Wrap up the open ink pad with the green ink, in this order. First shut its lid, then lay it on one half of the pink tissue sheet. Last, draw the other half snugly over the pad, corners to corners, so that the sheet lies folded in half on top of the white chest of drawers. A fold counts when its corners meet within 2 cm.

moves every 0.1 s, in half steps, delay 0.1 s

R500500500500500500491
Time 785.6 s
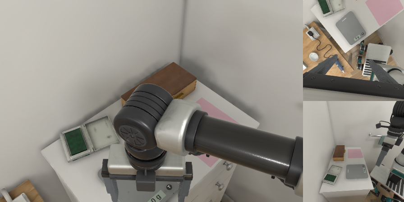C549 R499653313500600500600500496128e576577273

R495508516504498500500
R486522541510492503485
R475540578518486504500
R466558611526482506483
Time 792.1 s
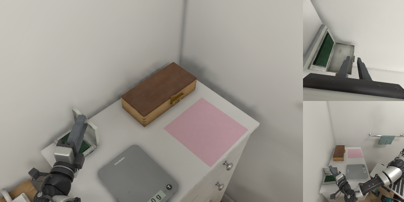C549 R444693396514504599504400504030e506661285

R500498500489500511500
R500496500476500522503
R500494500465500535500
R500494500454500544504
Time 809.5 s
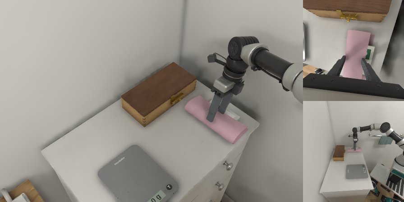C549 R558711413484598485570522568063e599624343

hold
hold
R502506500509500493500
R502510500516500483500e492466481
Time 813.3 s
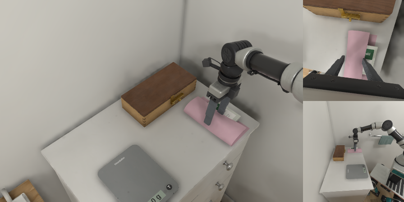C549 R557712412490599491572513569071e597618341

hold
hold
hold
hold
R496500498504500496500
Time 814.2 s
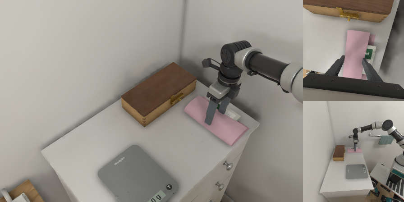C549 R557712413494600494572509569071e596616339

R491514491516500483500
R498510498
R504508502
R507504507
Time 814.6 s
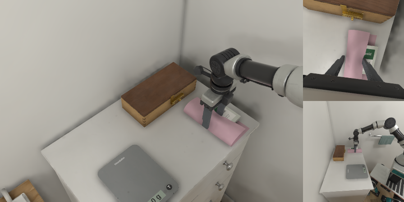C549 R556714411503600503572495569071e592611336

R511504511
R513504513
R515504513
R513504511
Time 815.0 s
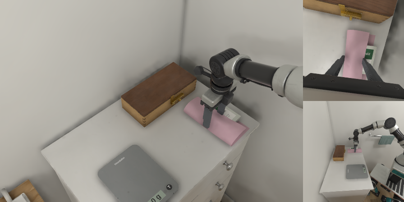C549 R557714412504600504572494569071e592612336

R511504509
hold
hold
hold
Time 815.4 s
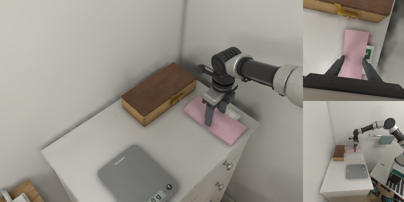C549 R559714414504600504572494569071e592612337

hold
R496502496498500502500
R493500491498500502507
R487502487502500496500
R485506485509500489515
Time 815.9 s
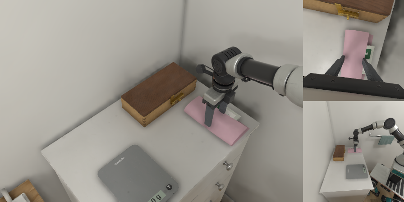C549 R558714413504600504572495569071e592612337

R485510487516500483500
R491514491520500480500
R496514496518500482500
R498512498515500485500
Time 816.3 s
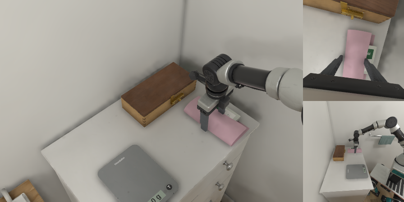C549 R556715411512599512571483568086e588609334

R502510502511500489500
R504506504507500493495
R506502505500500498500
R506500505496500504491
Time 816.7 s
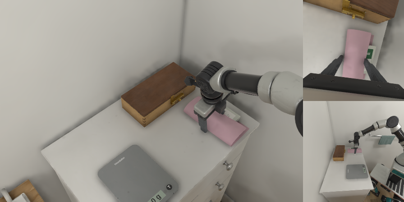C549 R557716412519597518570474567082e583607332

R506498505493500507500
R506498505491500509497
R506500505493500507490
hold
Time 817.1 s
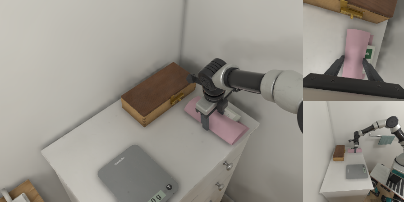C549 R557715412516597516571478567067e585608332

R502504500498500502509
R502504500498500502504
hold
hold
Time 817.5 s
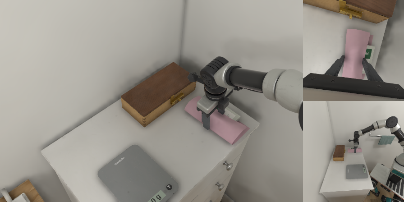C549 R558715413515598514571479568071e586608333

R500504500498500500497
hold
hold
hold
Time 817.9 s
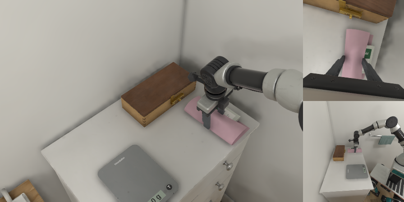C549 R558715413515598514571479568068e586608333

R500504500500500502500
hold
R500504500500500502503
hold
hold
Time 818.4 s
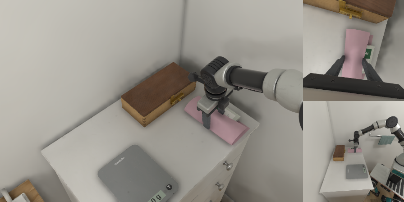C549 R558715413515598515571479568072e586608333

R500504500498500502497
hold
hold
hold
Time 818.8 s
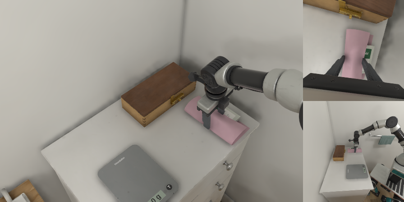C549 R558715413515598514571480568069e586608333

hold
R498504498498500502500
R496504496496500504511
hold
R496506496500500500510
R496510496505500494500
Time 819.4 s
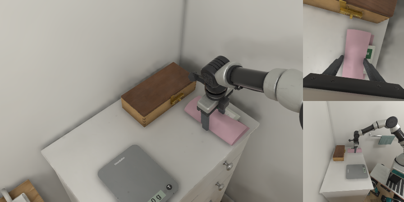C549 R557716412514598513571481568089e586608333

R496510498509500491500
R498510500509500491500
R500508502507500493497
R502506502
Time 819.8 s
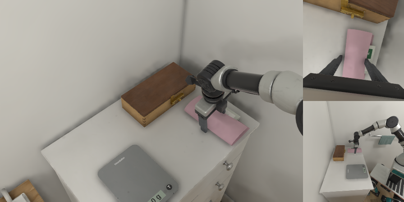C549 R557716412518597517570475567090e584607332

R505506507502500496500
R505506507502500498496
hold
hold
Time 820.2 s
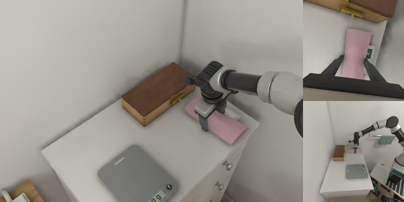C549 R557716412519596518570474567084e583607332

R502506502502500498500
hold
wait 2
R504506504500500500500
R505506507498500502507
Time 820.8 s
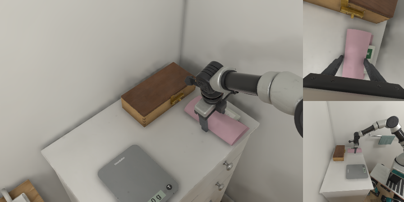C549 R557716412519596518570473567084e583607332

R507506507
R507506507500500500503
R504504504500500500500
R506502505498500502496
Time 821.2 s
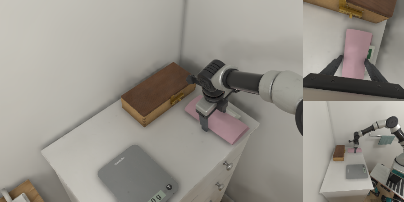C549 R558716413518597517570475567087e584608333

R506502505496500504500
R506500505495500506500
R504500504495500506500
R504502502
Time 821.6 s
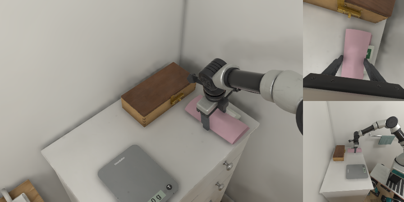C549 R559716414517597517570476567083e585608333

hold
R502502500498500502495
hold
R500504500
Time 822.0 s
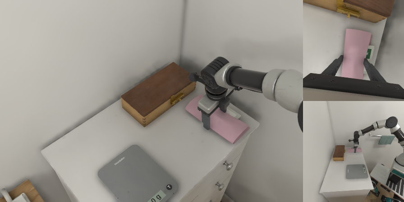C549 R559716414516597516570478567078e586608333

hold
R500504500500500500500
hold
hold
hold
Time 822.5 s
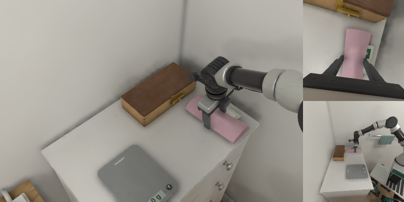C549 R559716414516597516570478567078e586608333

R502504502500500500500
R504504502502500498496
R506504505502500496500
R506506505505500494496
R506506505507500493500
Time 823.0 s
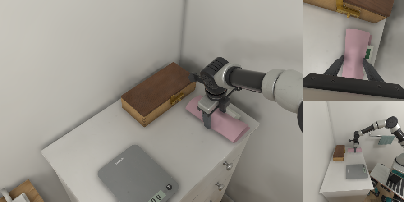C549 R559716414517597517570476567075e585608333

R502508502509500493500
R502506502507500495500
hold
hold
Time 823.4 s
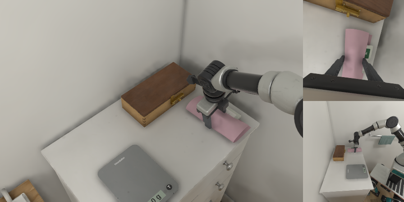C549 R560716415521596520569471566072e583607332

R500504500
hold
hold
R500500500500500498500e504502500
R500494500502500496500
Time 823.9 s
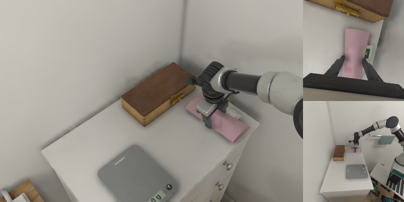C549 R560716415522595521569470566072e583607332

R498484498500500500500
R496470496496500504500
R493458493493500507500
R491450487491500507494
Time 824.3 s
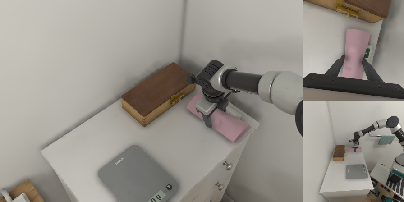C549 R560714414522595521569470566071e583607331

R495452471489500513495
R504456452484500517500
R514462431482500520504
R524470418480500518500
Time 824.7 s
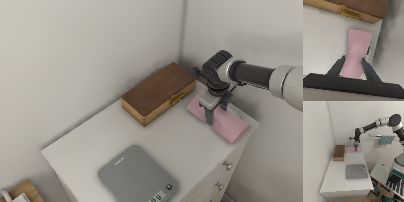C549 R559706410515598515571479568070e587603329

R527478422482500516500
R526486434487500513500
R520492458491500509500
R512496475
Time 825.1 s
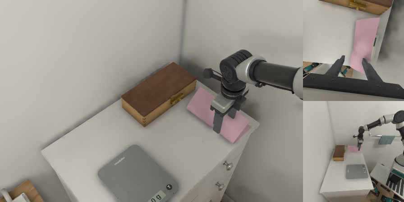C549 R563703398506600507572491569070e595597323

hold
hold
R502500498
hold
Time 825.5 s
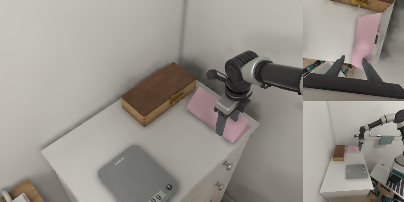C549 R564703396505600505572493569070e596595321

hold
R512502499493500505500
R524506498489500511500
R534514499487500513500
R538520499489500511510
R534526501489500511500
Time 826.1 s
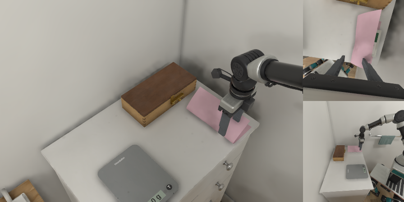C549 R567703396501600501572499569070e600597322

R532532503489500511513
R524542506489500511500
R517546508491500509503
R511548509493500507500
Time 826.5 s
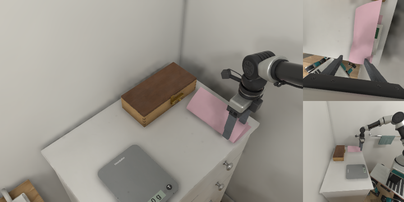C549 R572708396495600495572507569086e605600325

R507546507
R506540505
R502536502502500498503
R502528500507500495500
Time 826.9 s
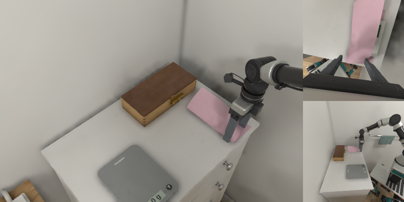C549 R573715397492599492572512569089e607605329

R500522500509500493500
R500512500507500493500
hold
hold
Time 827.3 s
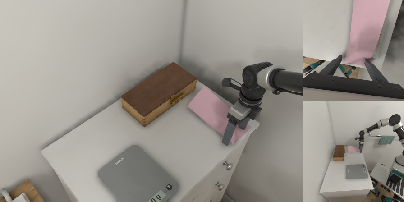C549 R573718397495600495572507569092e605604329

hold
hold
hold
R500506500502500496500
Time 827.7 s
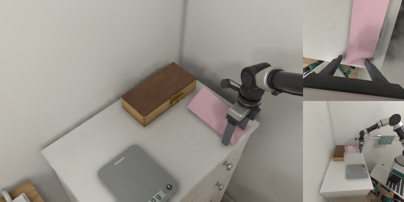C549 R573719397496600496572506569092e605604329

R500508500507500495500
R502510502507500493500
R504508502504500496494
R508506505
